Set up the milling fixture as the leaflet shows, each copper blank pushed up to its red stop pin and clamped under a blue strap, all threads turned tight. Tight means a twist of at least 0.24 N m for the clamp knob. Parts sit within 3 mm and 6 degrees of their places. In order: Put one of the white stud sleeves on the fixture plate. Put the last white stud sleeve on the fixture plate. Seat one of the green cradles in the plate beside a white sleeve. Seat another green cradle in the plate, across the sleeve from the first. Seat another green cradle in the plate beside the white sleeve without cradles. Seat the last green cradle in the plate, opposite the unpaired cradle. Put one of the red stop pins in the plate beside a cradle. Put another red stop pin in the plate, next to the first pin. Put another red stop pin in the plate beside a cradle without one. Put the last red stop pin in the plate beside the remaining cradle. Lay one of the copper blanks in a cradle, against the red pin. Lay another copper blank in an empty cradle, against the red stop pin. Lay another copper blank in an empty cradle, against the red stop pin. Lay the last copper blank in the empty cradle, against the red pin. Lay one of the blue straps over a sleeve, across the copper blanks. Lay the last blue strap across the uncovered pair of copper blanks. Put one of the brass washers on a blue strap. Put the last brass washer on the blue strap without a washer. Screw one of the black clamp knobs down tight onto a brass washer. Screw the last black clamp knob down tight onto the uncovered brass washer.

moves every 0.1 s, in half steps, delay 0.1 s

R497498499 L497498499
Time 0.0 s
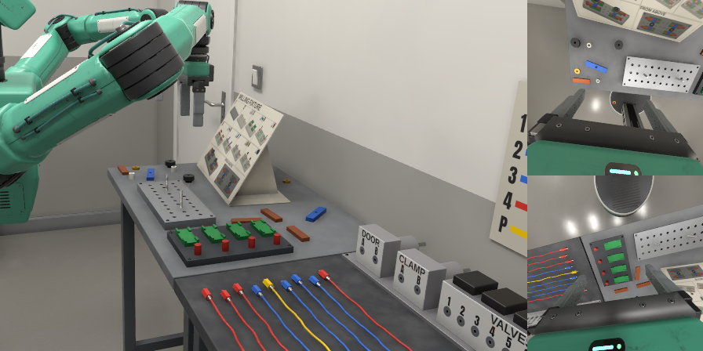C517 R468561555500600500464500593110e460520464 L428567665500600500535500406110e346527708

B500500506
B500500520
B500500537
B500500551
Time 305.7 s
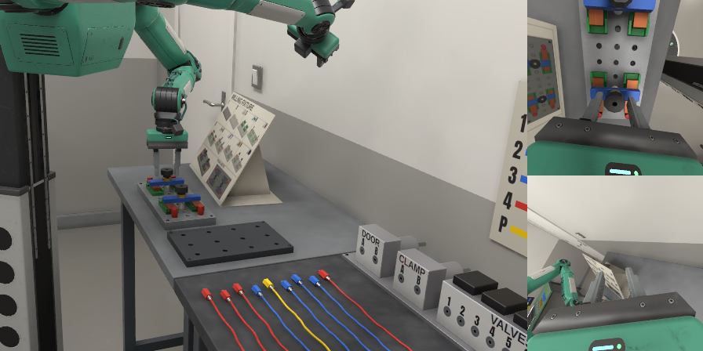C517 R535525583511549587578550462040e464486470 L442618635500600500408500461046e438553727

L499500498502392499500e461522495
L499500498501392497500
L497498499499392498500
L497498499500392500500
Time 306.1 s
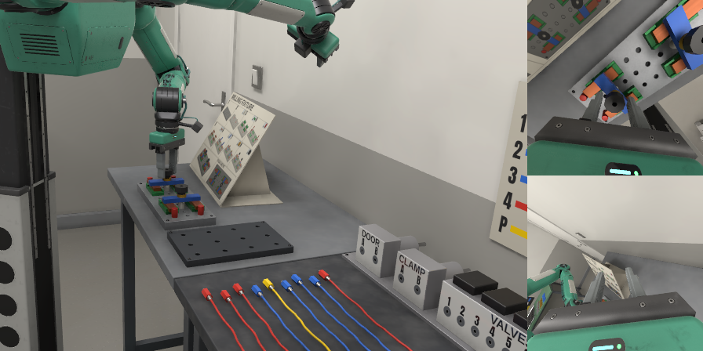C517 R535525583511549587578550462040e464486470 L442618635500600500477500403046e425560726

L498500501500408500478
L497500499500484500500
L498498496499566498500e544486505
L497500497499604498500
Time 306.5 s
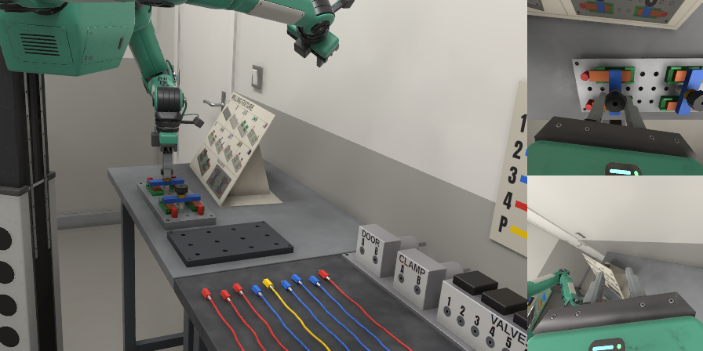C517 R535525583511549587578550462040e464486470 L442618635500600500512500401035e423561726

L497500499500610500500
L497500499500610500500
L497500499498610501500
L497500499498610501500
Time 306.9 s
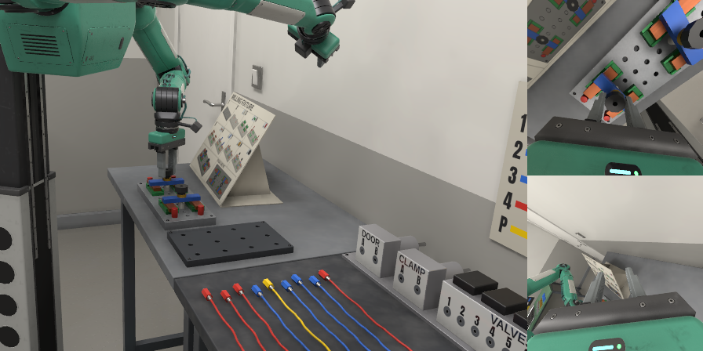C517 R535525583511549587578550462040e464486470 L442618635500600500435501424035e434556727

L497500499499610503500e554474498
L497500499499610503500
L497500499499608503500
L497500499499608503500
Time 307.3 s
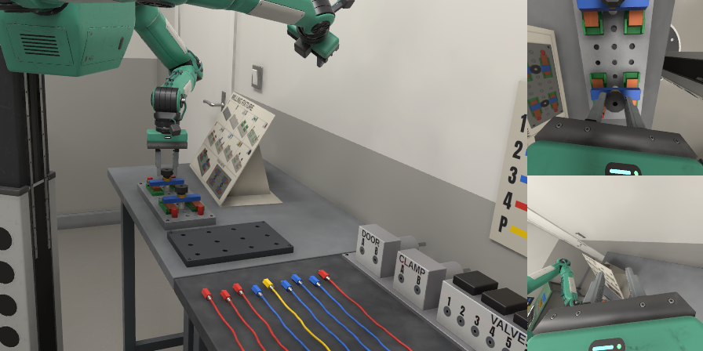C517 R535525583511549587578550462040e464486470 L442618635501600500400501498035e444551727

L497500499501608502500
L497500499501608502500e548474490
L497500499501608502500
L497500499501608502500
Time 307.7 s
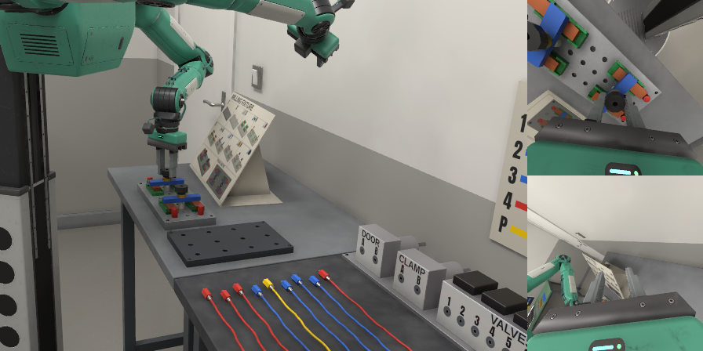C517 R535525583511549587578550462040e464486470 L442618635501600500423501564035e451547726

L497500499501610502500
L497500499501610502500
L497500499501608502500
L497500499501608502500
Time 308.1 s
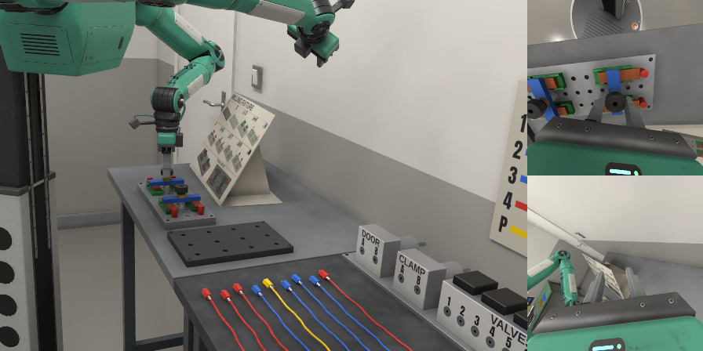C517 R535525583511549587578550462040e464486470 L442618635501600500507500600035e462540722

L498500501501608502500e551470476
L498500501501608502500
L498500501500608500500
L498498501500608500500
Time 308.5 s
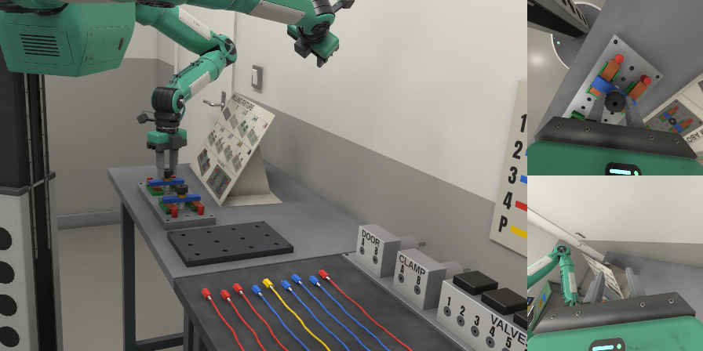C517 R535525583511549587578550462040e464486470 L442618635500600500578500563035e472534717

L498498501500602500500
L498498501500564500500
hold
hold
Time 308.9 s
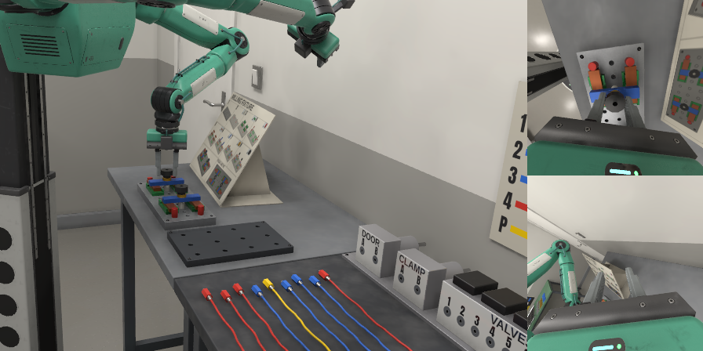C517 R535525583511549587578550462040e464486470 L442618635500600500600500509035e479529713

hold
L498498501500454500511
L498498501500408500500
L498498501500392500500
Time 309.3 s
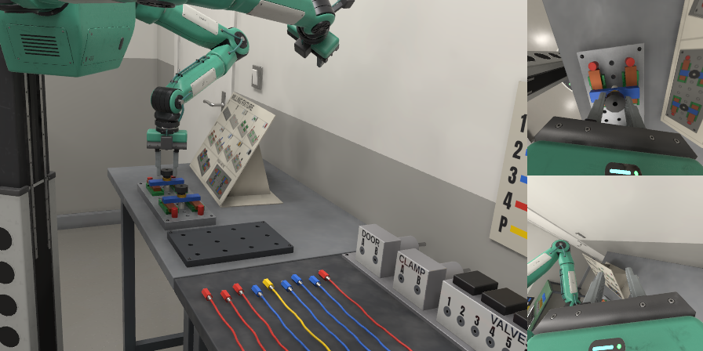C517 R536525583511549587578550462040e464486470 L442618635500600500595500532045e474532716

L497500499502390499500
L497500499502390499500
L497500499499392498500
L497500499499392498500
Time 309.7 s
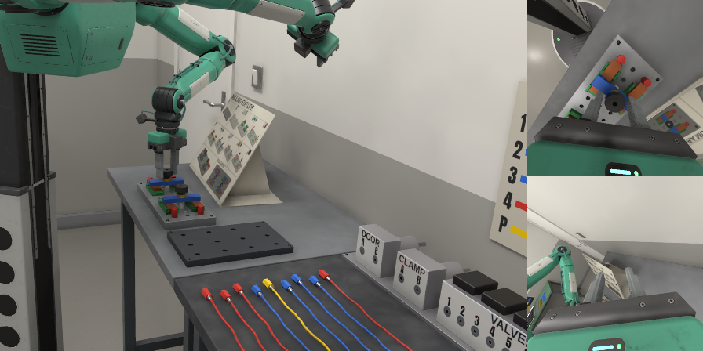C517 R535525583511549587578550462040e464486470 L442618635500600500549500587046e467538720

L497498499500392500500
L497498499502392499500
L497500499502392499500
L499500498501392497500e466520508
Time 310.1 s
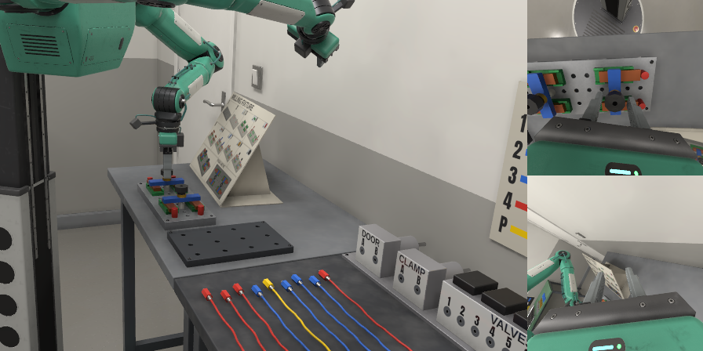C517 R535525583511549587578550462040e464486470 L442618635500600500460500592046e454545725

L497498499501392497500
L497498499500392500500
L497500499500392500500
L497500499502392499500
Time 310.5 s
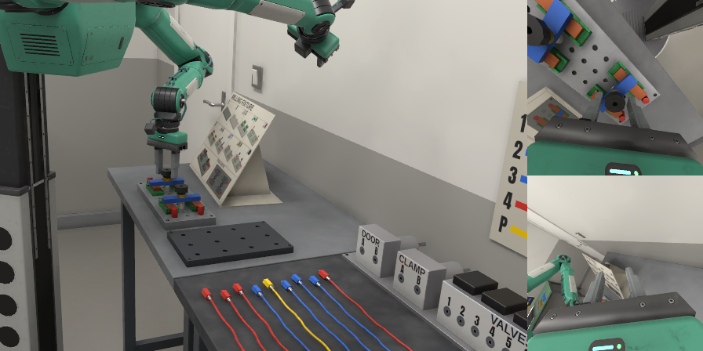C517 R535525583511549587578550462040e464486470 L442618635500600500405500532046e446550727

L497498499501392497500
L497498499501392497500
L497500499500392500500e463520501
L497500499500390500500
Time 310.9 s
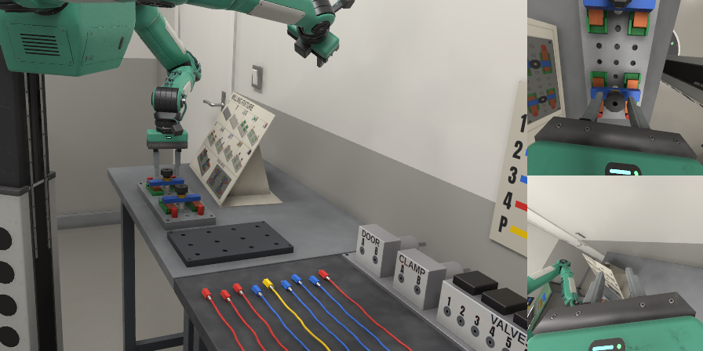C517 R535525583511549587578550462040e464486470 L442618635500600500408500461046e438554727

L499498498501390497500
L497498499501392497500
L497500499500392500500
L497500499500392500500
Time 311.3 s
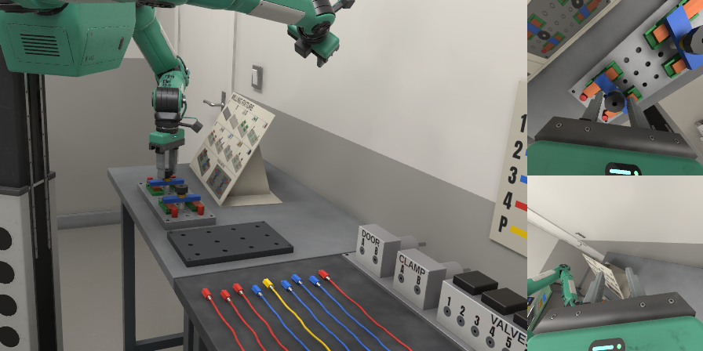C517 R535525583511549587578550462040e464486470 L442618635500600500477500403046e425560726

L497498499502408499478e457520491
L497498499499484498500
L500500500499566498500
L499500498500604500500
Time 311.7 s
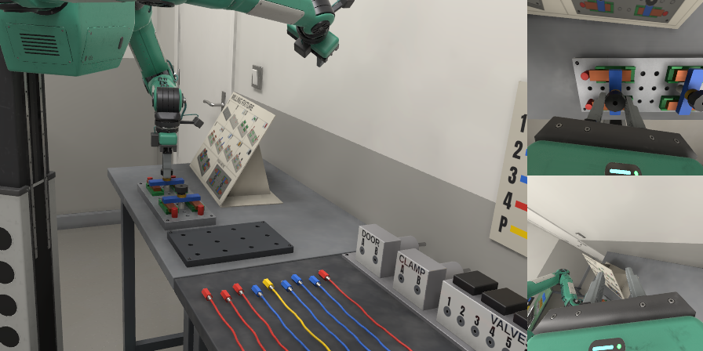C517 R535525583511549587578550462040e464486470 L442618635500600500511500401035e423561726

L499500498498610501500
L499500498498610501500
L499500498500610500500e558476503
L499500498498610501500
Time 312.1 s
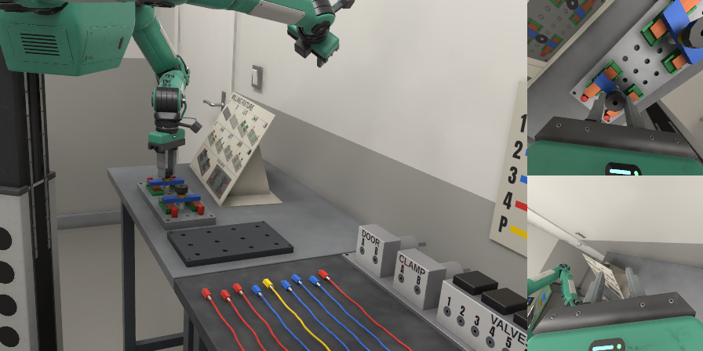C517 R535525584511549587578550462040e464486470 L442618635500600501435501424035e434555727

L498500496498612501500
L498500496498612501500
L498500496498610501500
L498500496499610503500
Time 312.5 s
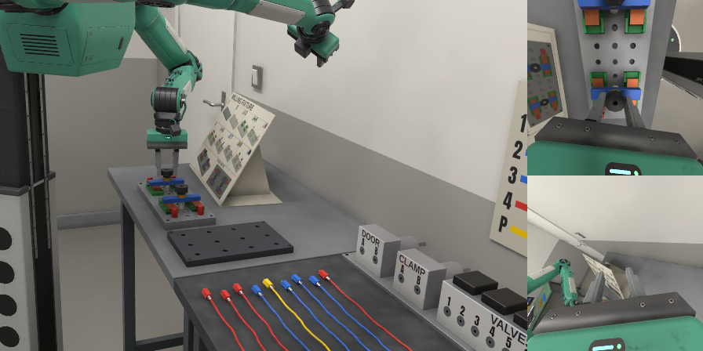C517 R535525584511549587578550462040e464486470 L442618635501600501400501497035e444551727

L497500497499610503500e549474492
L497500497499612503500
L497500497499612503500
L497500497499610503500
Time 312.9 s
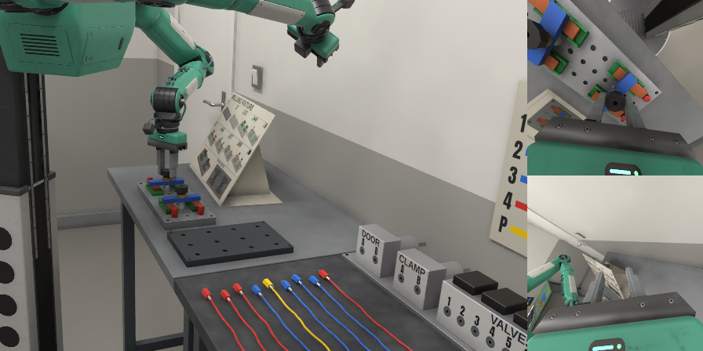C517 R536525583511549587578550462040e464486470 L443618635501600500430501572035e453545725

L497500497501610502500
L495500498501610502500
L496500500501610502500e550470480
L496500500501610502500
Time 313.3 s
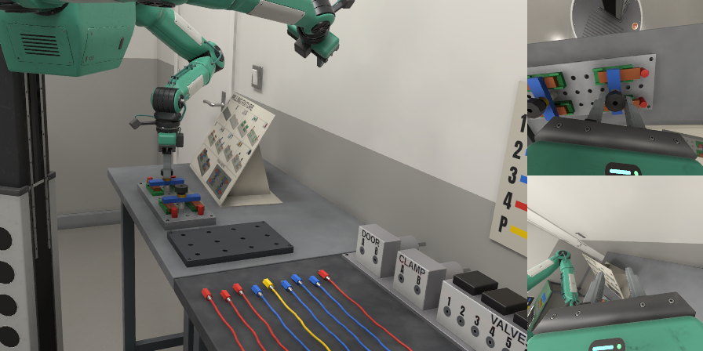C517 R536525583511549587578550462040e464486470 L443618635501600500506500600035e462540722

L496500500501608502500
L496500502501608502500
L496500502501608502500
L496500502501608502500
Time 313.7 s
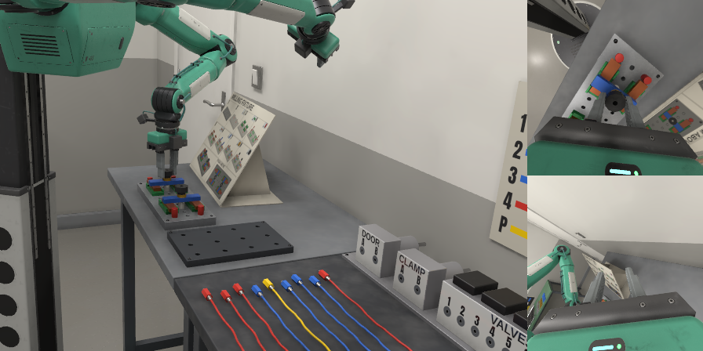C517 R535525583511549587578550462040e464486470 L442618635501600500571500570035e470535719

L496500502501600502500
L499500503501562502500
L499500503503522501500
hold
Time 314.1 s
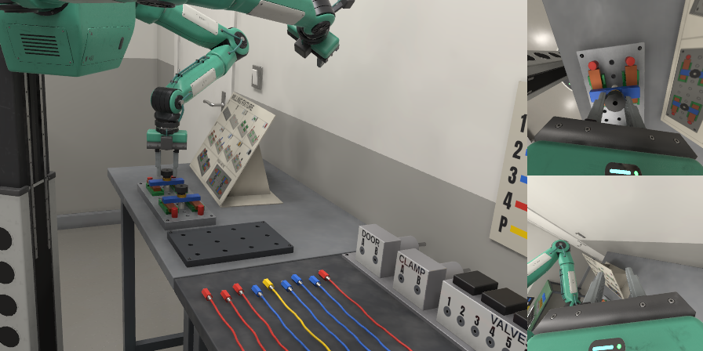C517 R535525583511549587578550462040e464486470 L442618634500600500599500510035e478529713

L499500503500500500500
hold
hold
L498500501500500500500
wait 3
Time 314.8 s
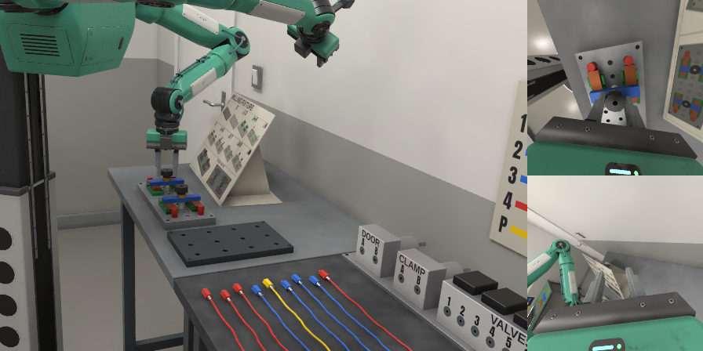C517 R535525583511549587578550462040e464486470 L442618634500600500600500508035e479529712

L498498501500500500500
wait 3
L498498501500492500511
L498500501500454500500
L499500503500414500500
L496498502500398500500
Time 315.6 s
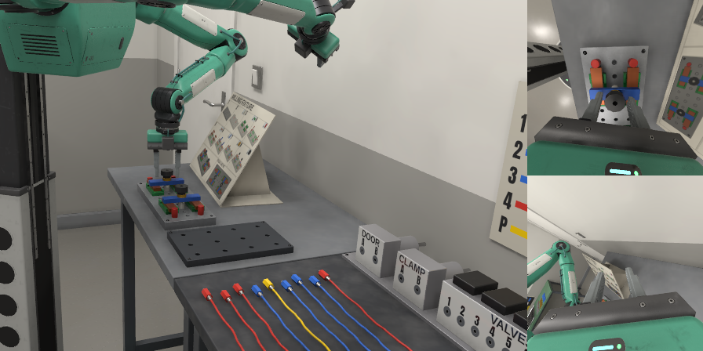C517 R536525583511549587578550462040e464486470 L442618635500600500592500540046e474532716

L496498500500396500500
L497500499502396499500
L499500498501398497500
L499498498501398497500
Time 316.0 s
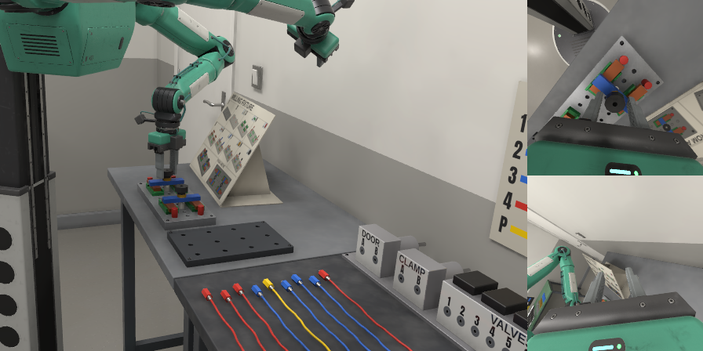C517 R535525583511549587578550462040e464486470 L442618635500600500536500593046e464539721

L497498499500396500500
L498500501500396500500
L498500501501396497500
L497498499501396497500
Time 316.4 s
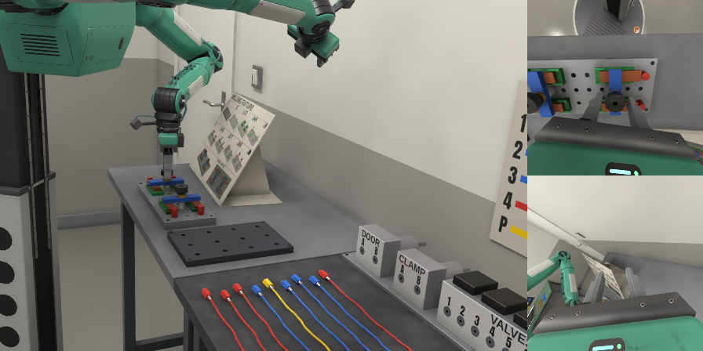C517 R535525583511549587578550462040e464486470 L442618635500600500458500591046e455544725

L497498497499398498500
L497500499500398500500e467518505
L497500499500396500500
L497500499502396499500
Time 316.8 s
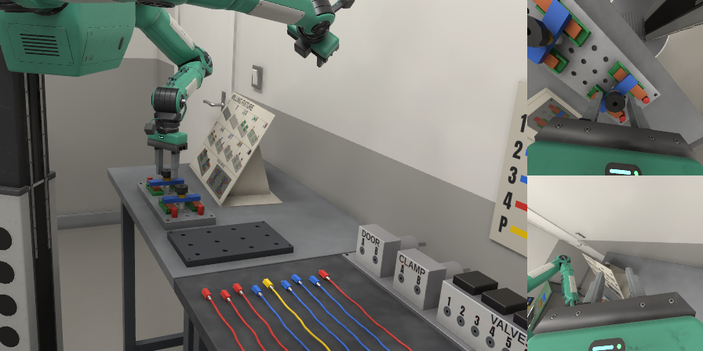C517 R535525583511549587578550462040e464486470 L442618635500600500410500543046e449548726

L497498499502396499500
L497498499499398498500
L497498499499398498500
L497500499502396499500e464522498
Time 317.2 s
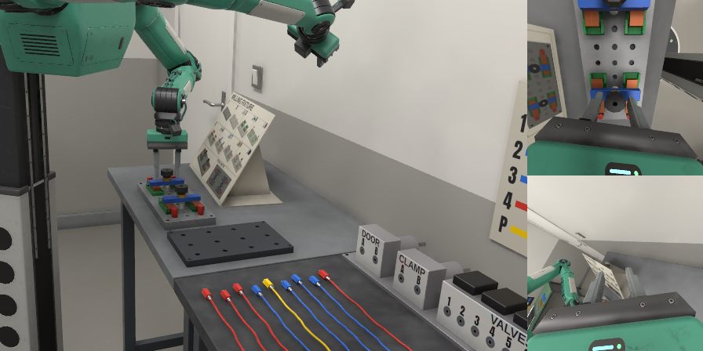C517 R535525583511549587578550462040e464486470 L442618635500600500410500457046e437554727

L497500499502396499500
L497500499500396500500
L497498499500412500478
L497498499500484500500
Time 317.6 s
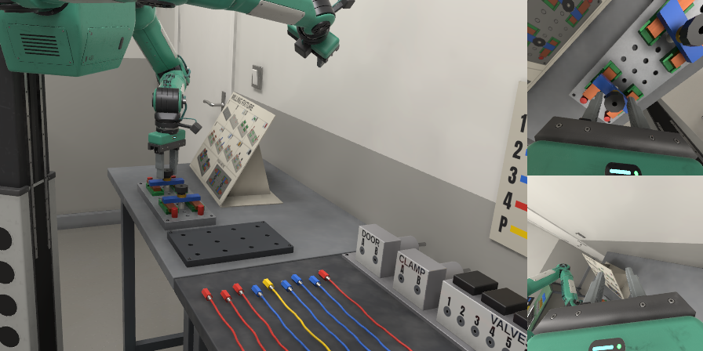C517 R535525583511549587578550462040e464486470 L442618635500600500463500407036e428558726

L497498497499560498500
L497498499499596498500
L497498499500604500500e555474500
L497498499500604500500
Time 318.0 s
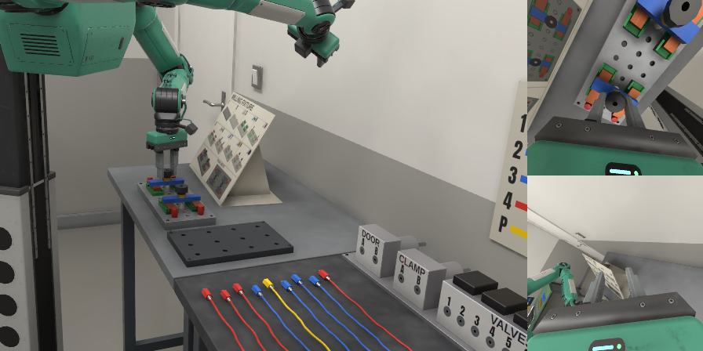C517 R536525583511549587578550462040e464486470 L442618635500600500418501443035e436555727

L497498499500604500500
L497498499498602501500
L497498499499602503500
L497498499501604502500
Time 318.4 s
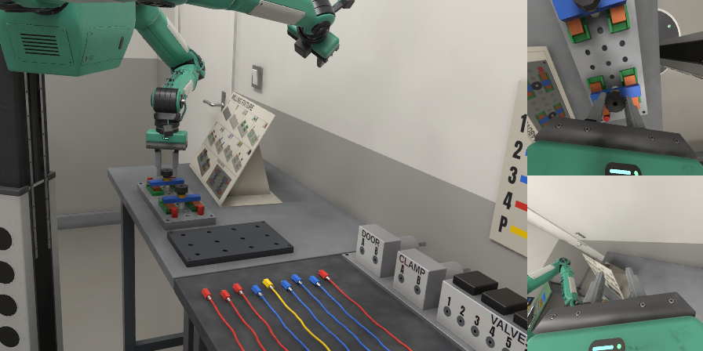C517 R535525583511549587578550462040e464486470 L442619635501600500402501517035e445550727

L497498499501598502500
L497498499501574502500
L497498499501550502500
L497498499500486500500
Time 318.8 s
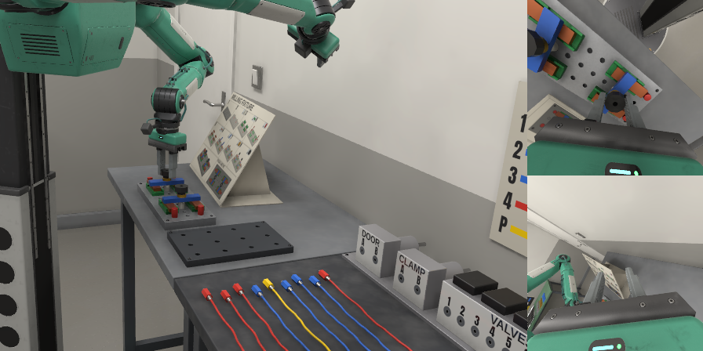C517 R536525583511549587578550462040e464486470 L442619635500600500426500567035e451547725

L497498499499468498500
hold
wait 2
L497498499499502498500
L497498499499506498500
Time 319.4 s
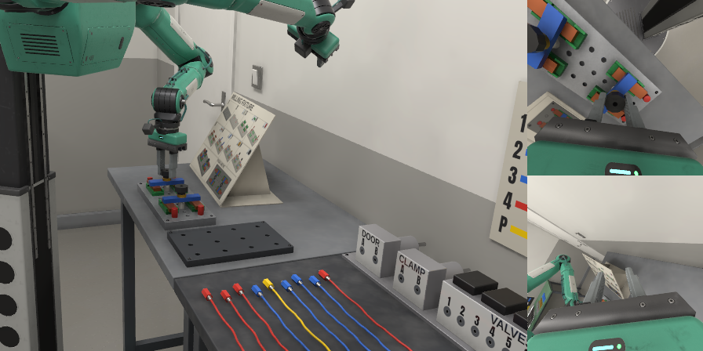C517 R535525583511549587578550462040e464486470 L442619635500600500418500558034e449548726

L497498499499510498500
L497498499500512500500
hold
hold
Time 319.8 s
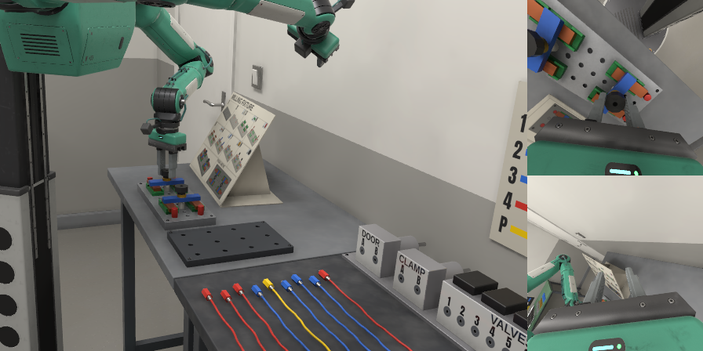C517 R535525583511549587578550462040e464486470 L442619635500600500421500562034e449547726

hold
L498498501500504500512
hold
hold
hold
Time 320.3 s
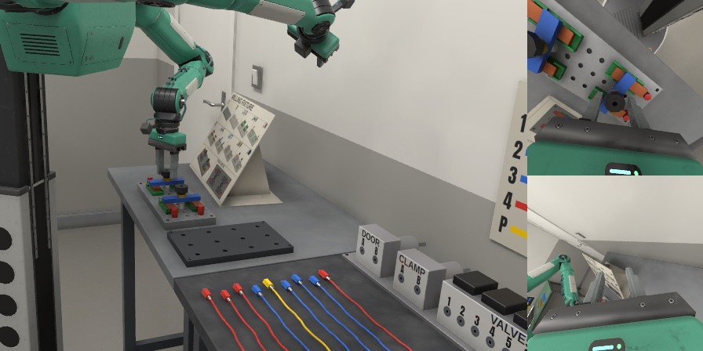C517 R535525583511549587578550462040e464486470 L442618635500600500422500563046e450547726

hold
hold
L499472498500498500500
L503446497500496500500
L523440488502492499500
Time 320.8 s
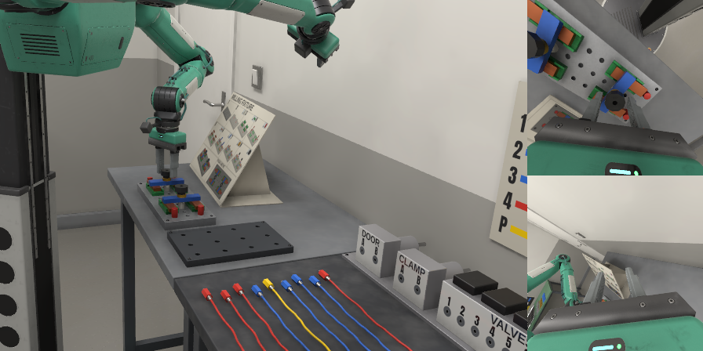C517 R535525583511549587578550462040e464486470 L442616635500600500422500563046e450547726

L549446477502486499500
L572462464500484500500
L585482459500482500500
L591494458500482500500
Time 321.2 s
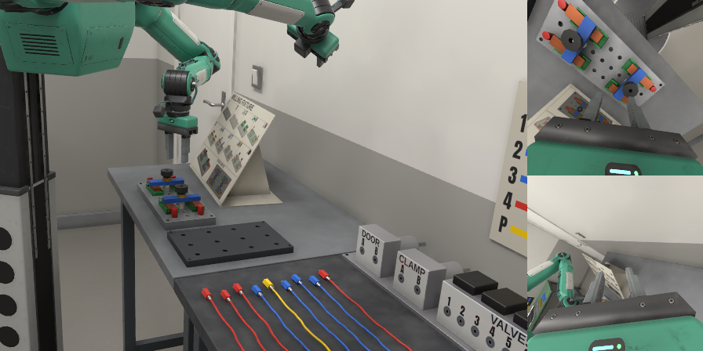C517 R535525583511549587578550462040e464486470 L455605629501600500416500554046e459546721

L591498458500482500500
L590498456499482498500e544502455
L590498456499482498500
L591498458499482498500
